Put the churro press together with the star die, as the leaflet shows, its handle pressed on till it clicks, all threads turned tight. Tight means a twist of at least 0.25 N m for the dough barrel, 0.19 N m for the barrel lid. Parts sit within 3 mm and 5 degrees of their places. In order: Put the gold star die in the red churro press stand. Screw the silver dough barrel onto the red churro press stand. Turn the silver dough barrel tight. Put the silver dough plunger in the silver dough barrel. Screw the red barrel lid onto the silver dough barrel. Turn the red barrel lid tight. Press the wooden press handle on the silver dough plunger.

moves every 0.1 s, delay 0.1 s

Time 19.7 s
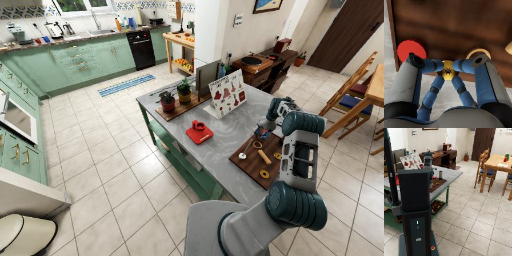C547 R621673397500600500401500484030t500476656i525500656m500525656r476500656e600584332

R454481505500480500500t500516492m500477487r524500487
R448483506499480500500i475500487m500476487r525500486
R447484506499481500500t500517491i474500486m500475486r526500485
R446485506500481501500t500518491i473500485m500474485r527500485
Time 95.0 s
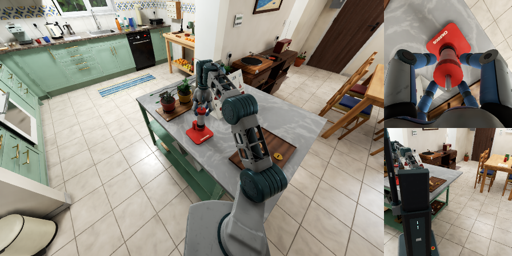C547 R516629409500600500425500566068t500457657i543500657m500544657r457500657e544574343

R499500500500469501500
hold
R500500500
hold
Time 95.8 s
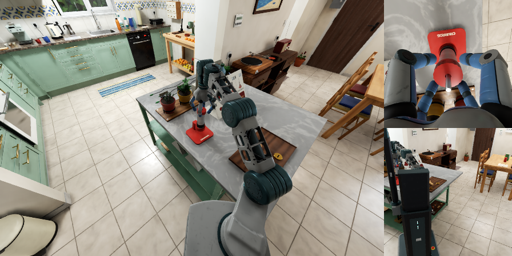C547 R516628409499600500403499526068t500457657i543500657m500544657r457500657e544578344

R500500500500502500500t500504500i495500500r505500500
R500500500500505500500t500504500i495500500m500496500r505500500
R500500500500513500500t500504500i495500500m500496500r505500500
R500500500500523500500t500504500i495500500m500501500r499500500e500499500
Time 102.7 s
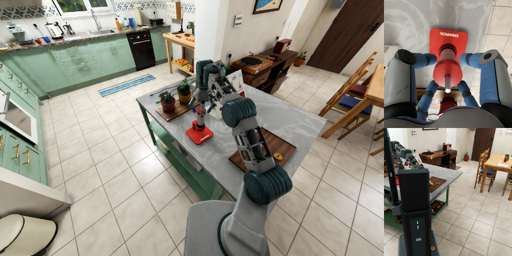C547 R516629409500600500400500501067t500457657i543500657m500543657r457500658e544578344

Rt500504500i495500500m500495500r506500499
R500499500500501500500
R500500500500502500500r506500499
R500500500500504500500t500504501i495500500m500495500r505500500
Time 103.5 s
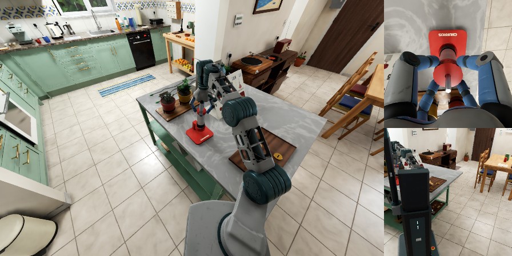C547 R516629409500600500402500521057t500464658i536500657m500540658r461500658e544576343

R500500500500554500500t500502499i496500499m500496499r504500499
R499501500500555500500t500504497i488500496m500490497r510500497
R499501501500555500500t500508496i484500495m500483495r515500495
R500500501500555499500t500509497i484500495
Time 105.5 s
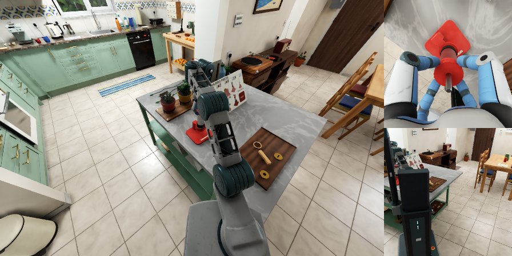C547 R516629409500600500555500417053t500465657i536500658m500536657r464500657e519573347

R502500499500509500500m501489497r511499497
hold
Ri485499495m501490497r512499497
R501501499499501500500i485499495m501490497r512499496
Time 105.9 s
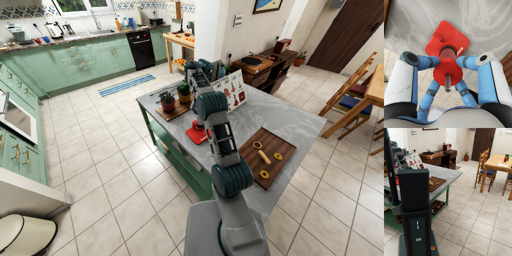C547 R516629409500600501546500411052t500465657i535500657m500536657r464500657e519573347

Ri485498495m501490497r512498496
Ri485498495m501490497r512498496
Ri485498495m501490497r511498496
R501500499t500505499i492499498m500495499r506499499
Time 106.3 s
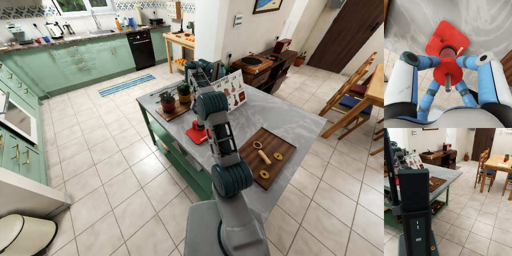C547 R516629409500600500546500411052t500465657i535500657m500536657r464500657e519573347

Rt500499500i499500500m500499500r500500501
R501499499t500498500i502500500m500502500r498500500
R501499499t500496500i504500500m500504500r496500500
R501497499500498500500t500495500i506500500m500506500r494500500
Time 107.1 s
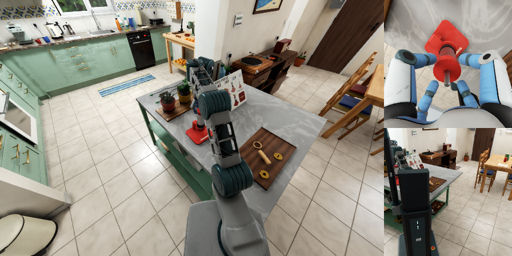C547 R516625409501600500558499419066t500457657i543500658m500542657r457500657e521569344

R500485500500482501500
R501484501501482501500e514487488
R500485502501483501500e517488490
R500484500500483501500e515494495
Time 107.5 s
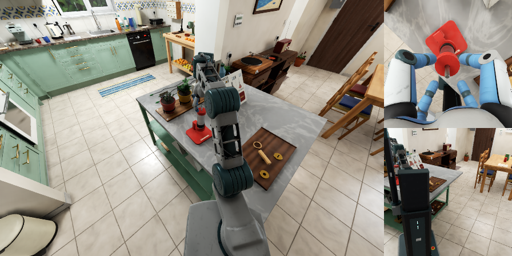C547 R516621409501600500576499435067t500457657i543500658m500542657r457500657e525564340

R500482501500482501500
R500482503500483500500
R500487503500486500500
R500493501500490500500
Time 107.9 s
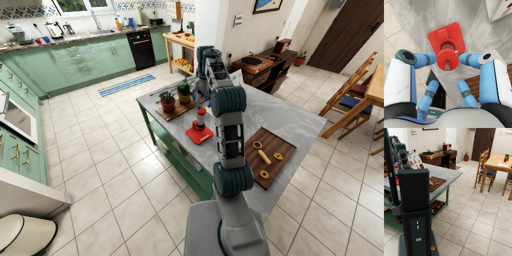C547 R516614409501600500589500455067t500457657i543500658m500542657r457500657e530563339

hold
R500499499
hold
hold
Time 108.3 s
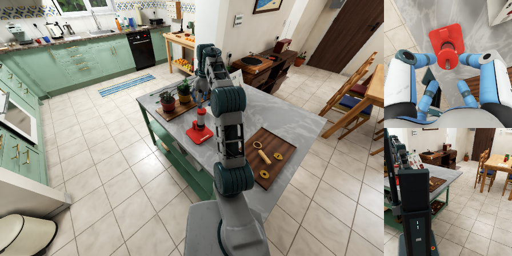C547 R516613409500600500592500461067t500457657i543500658m500542657r457500657e530563340

R502495499500498500500t500501500
R507491496500496500500
R517490489500493500500
R528492481500490500500
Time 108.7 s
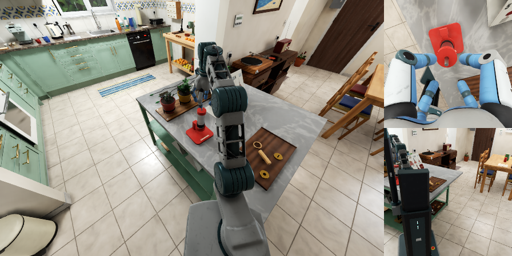C547 R518610407500600500594500465066t500457657i543500658m500542657r457500657e531562339

R537497475500491500500
R541503472500494500500
R542509471500496500500
R542514472499497500500
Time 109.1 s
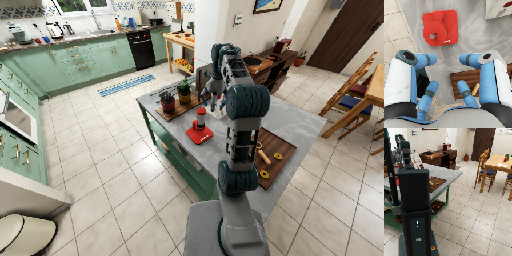C547 R534610397500600501597500476066t500458657i543500658m500542657r457500657e539555327

R541518473499492499500
R540522475500487499500
R538526476500483500500
R536528477499481500500
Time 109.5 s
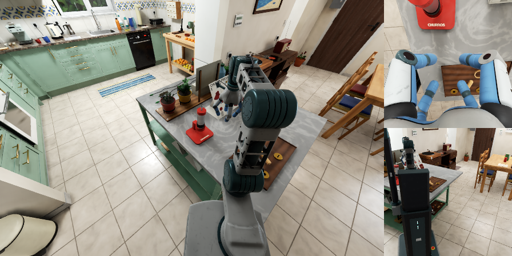C547 R551619386500600501599500489066t500458657i543500658m500542657r457500657e547550315

R535531479499480500500
R535532481500480500500
R536532481500480500500
R536532481500481499500
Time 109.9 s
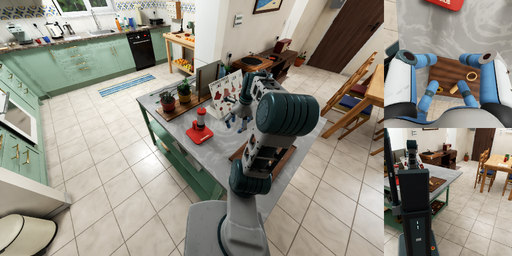C547 R566632377500600500598500519066t500458657i543500658m500542657r457500657e554549309

R537532481500481499500
R537530482500480500500
R539529482500480500500
R540528482500481500500
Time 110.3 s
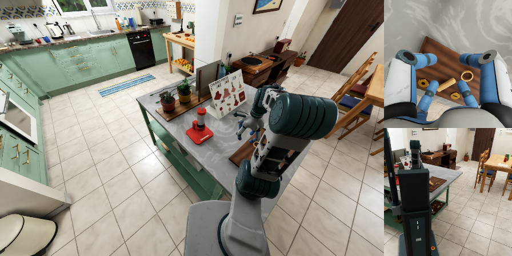C547 R584647369500600500587500549066t500458657i543500658m500542657r457500657e564550307

R540527482500481500500
R541526482500480500500
R541525482500480499500
R541525482501480499500
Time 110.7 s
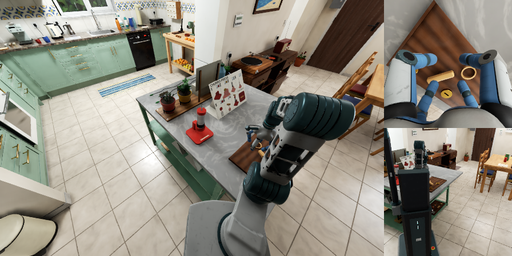C547 R601658361500600500569501572066t500458657i543500658m500542657r457500657e575551309

R537524484501480500500
R532522486500482500500
R521518491500487499500
R511512495500493499500
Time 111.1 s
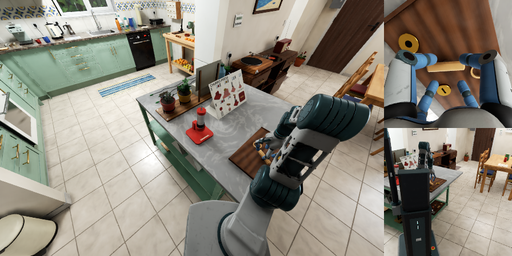C547 R614668355499600500549500587066t500458657i543500658m500542657r457500657e586554311

R504506498500497499500
hold
R499500500500500500500
hold
R500500500
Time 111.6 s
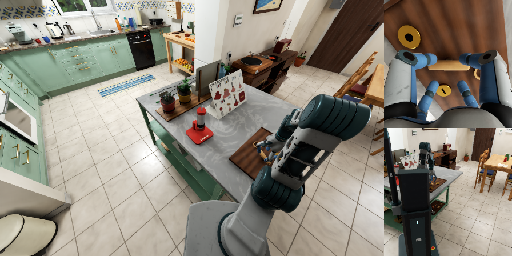C547 R615670355500600500546500589066t500458657i543500658m500542657r457500657e587554311

R500502500t500505500i494500500m500496500r505500500
R500505501
R500511501t500505500i494500500m500496500r505500500
R500517501t500505500i494500500m500496500r505500500
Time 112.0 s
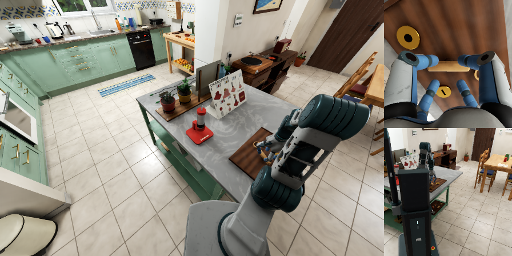C547 R615672355500600500546500589057t500463657i537500658m500539657r462500657e588555313

R499518500t500505500i494500500m500496500r505500500
R499514500t500505500i494500500m500496500r505500500
R500508500t500505500i494500500m500496500r505500500
Rt500505500i494500500m500496500r505500500
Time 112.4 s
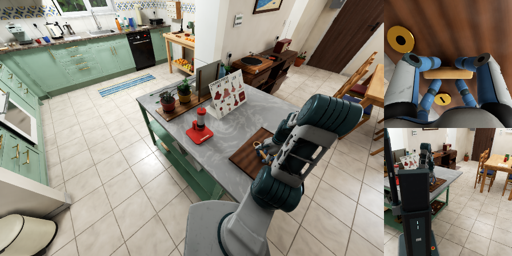C547 R615678355500600500546500589047t500468657i531500658m500535657r467500657e590557316

Rt500505500i494500500m500496500r505500500
Rt500505500i494500500m500496500r505500500
Rt500505500i494500499m500496500r505500500
Rt500499500i499500500m500496501r499500500
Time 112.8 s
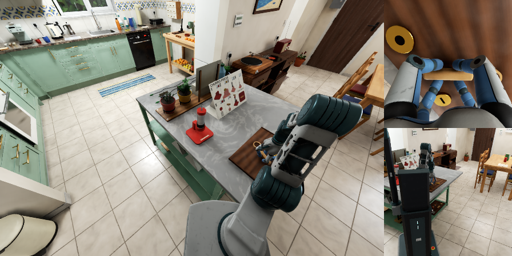C547 R615678355500600500546500589038t500474658i525500658m500531657r472500658e590557317

Rt500505497i492500496m500493497r508500496
Rt500511495i483500492m500485493r517500492
Rt500515493i477500488m500478489r524500489
Rr522500490
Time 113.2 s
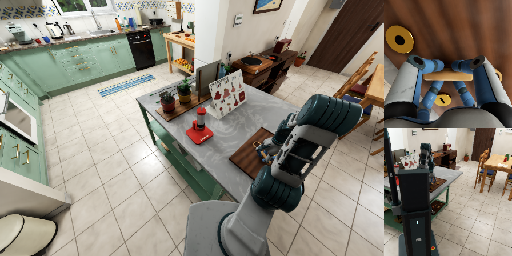C547 R615678355500600500546500589032t500476656i523500657m500528656r473500657e590557316

Rm500480491
R500499500
R500494500
R499489501
R494484504500502500500
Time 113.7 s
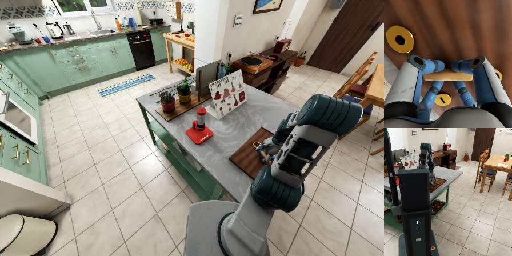C547 R615676355500600500546500589031t500477656i522500657m500527656r474500657e589556315

R487481507500504500500
R477475512500507500500
R468470516500510500500
R463468520500514500500
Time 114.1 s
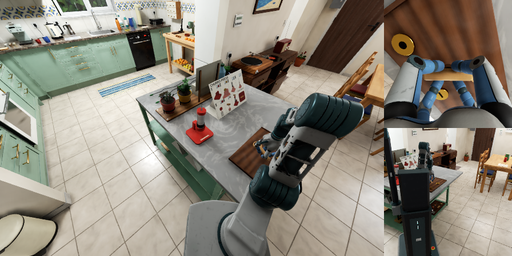C547 R608667359500600500553500585031t500477656i522500657m500527656r474500657e580553312

R461468521500517500500
R460468521500519500500
R460468521500519501500e478496497
R460468522500519501500e480497499
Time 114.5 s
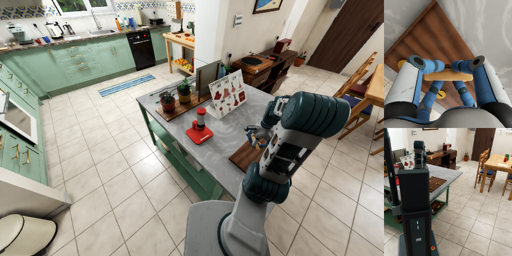C547 R594655366501600501570499571031t500477656i522500657m500527656r474500657e570551310

R460469522499519501500e479499502
R459469522500520500500e478500504
R460469521500520500500
R461469521500519500500
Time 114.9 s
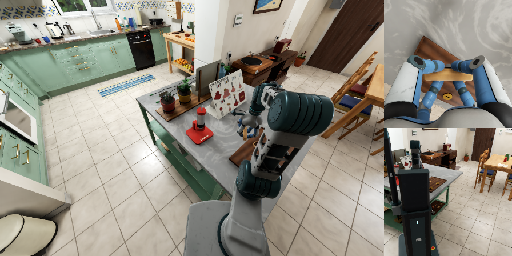C547 R577642376500600500588500548031t500477656i522500657m500527656r474500657e561550310

R461469522500519501500
R460469522500519501500
R460469522500519500500
R459470522500520500500
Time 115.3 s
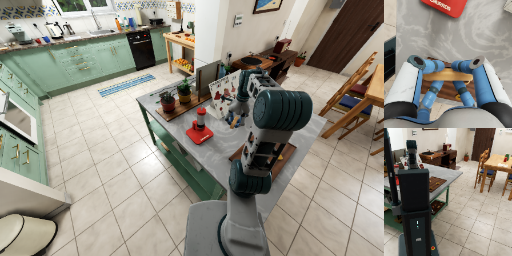C547 R560628385500600500598500522031t500477656i522500657m500527656r474500657e553550314

R458472523500519500500
R458474524500515500500
R457476524500510500500
R456478525500505500500
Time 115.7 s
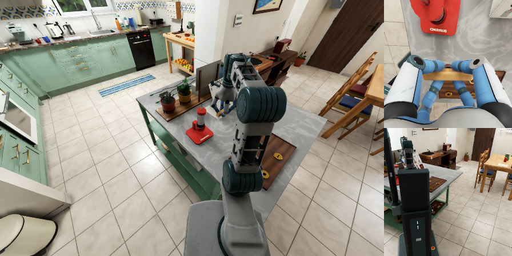C547 R542616394500600500600500495031t500477656i522500657m500527656r474500657e544553322

R455481525500503500500t500511495m499480490
R458486524500503500500
R464491522501503500500
R474498515
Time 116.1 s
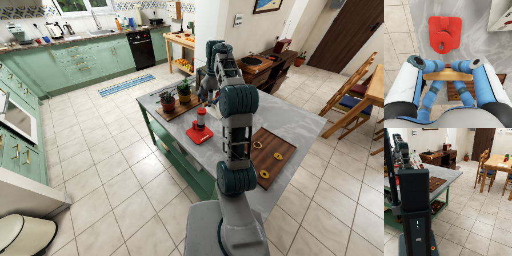C547 R522607405500600500599500488031t500477656i522500657m500527656r474500657e532562338

R485504508
R494504503500500500500
hold
hold
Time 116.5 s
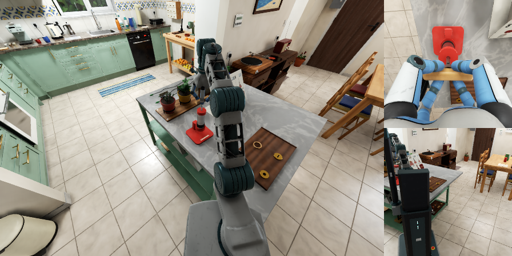C547 R516608409501600500599500487031t500477656i522500657m500527656r474500657e529564341

R501500500
hold
hold
R500504501500499500500
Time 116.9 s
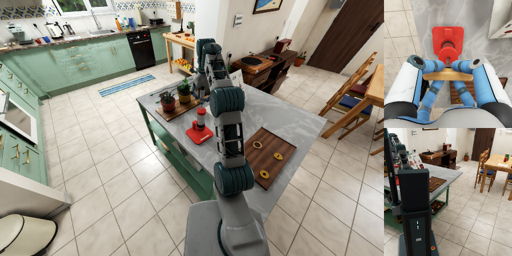C547 R516608409500600500599500487031t500477656i522500657m500527656r474500657e529564341

R500509502
R499511502500499500500
R500510501
R500509501
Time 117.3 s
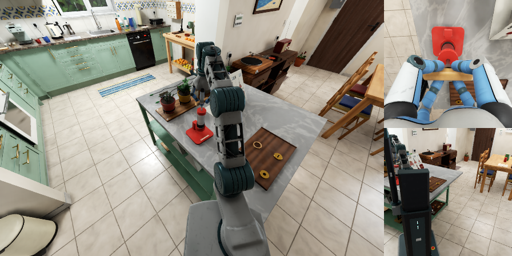C547 R516612409501600500599499488031t500477656i522500657m500527656r474500657e530564341

R500509500
R500509500
R500508500
R500507500
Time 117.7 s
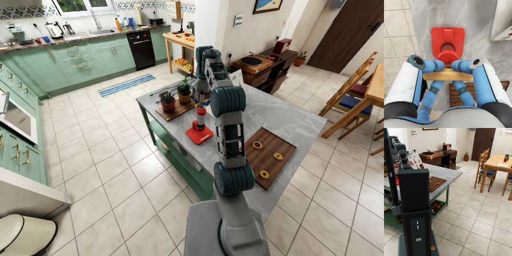C547 R516615410501600500599499488031t500477656i522500657m500527656r474500656e530563340

R500510500
R500512501
R500514501t500512494m500481491
R500513501499500500500
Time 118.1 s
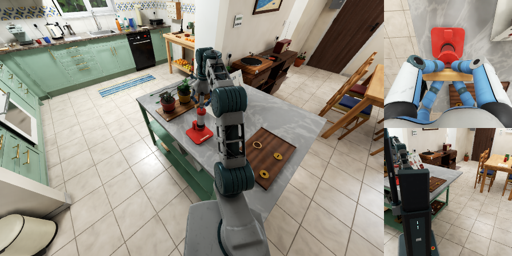C547 R516616410500600501599500488031t500477656i522500656m500527656r474500656e530563340

R500512501
R500507502
R500500502e494502502
R500492501e493503502
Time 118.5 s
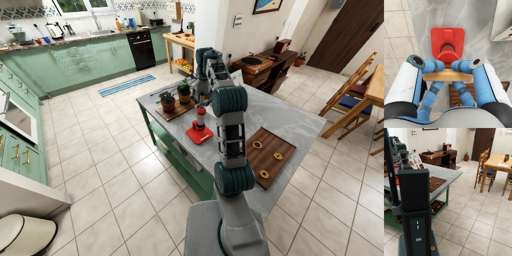C547 R516616410500600501599500488031t500477655i522500656m500527656r474500656e530563340

R500484501e495503504
R500478499e498504506
R500478499
R500481500
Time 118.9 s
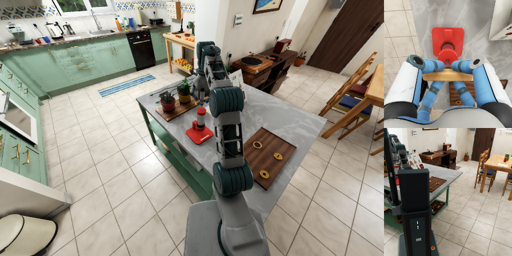C547 R516608409500600500599500488031t500477655i522500656m500527656r474500656e529565342

R500485500
R500492500
R500497500
hold
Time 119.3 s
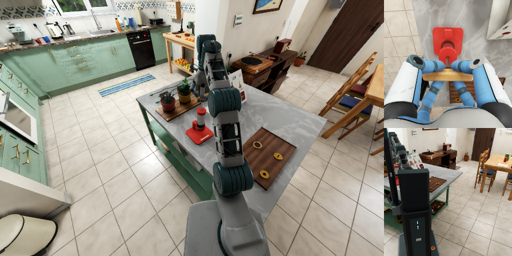C547 R516605410500600500599500488031t500477655i522500656m500527656r474500656e528567344

hold
hold
R500505500
R500511500
R500519499
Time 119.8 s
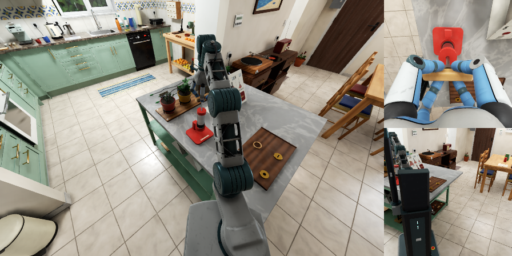C547 R516605410500600500599500488031t500477655i522500656m500527656r474500656e528567344

R500523499
R500519499
R500512500
R500505500
